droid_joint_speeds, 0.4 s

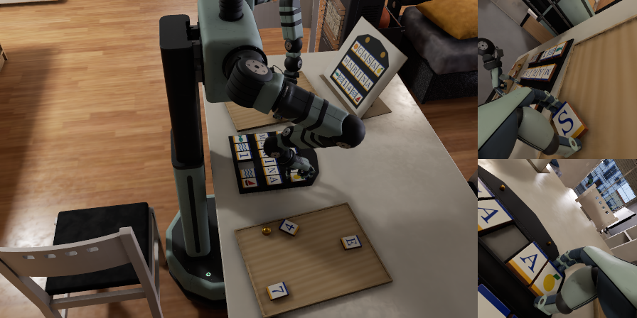R joints 69 19 34 122 31 85 -9, 271 -130 22, 2 1 -100, 100 2 2, 52, tips 13 7 105, 20 72 106, 5 71 105, -8 36 47. L joints 89 40 20 103 3 -21 -151, 275 219 23, -2 0 -100, 45 90 -1, 53, tips 13 -5 105, 20 -71 106, 5 -71 105, -8 -34 55. Torso joints 824. Base. Camera -74 -1090 1170, 9 68 -73, 99 -13 0

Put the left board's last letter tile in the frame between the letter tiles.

[-0.01, 0.01, 0.01, 0.00, 0.00, 0.00, -0.01, 0.31, 0.000, -0.016, 0.000, 0.000, 0.011, 0.000, 0.001, 0.011, -0.001, 0.000, 0.000, 0.000, 0.00, 0.00, 0.00, 0.00, 0.00, 0.00, 0.00, 0.54, 0.002, -0.032, -0.003, -0.002, 0.018, -0.002, 0.000, 0.015, -0.003, 0.000, 0.000, -0.009, 0.000, 0.000, 0.000, 0.000]
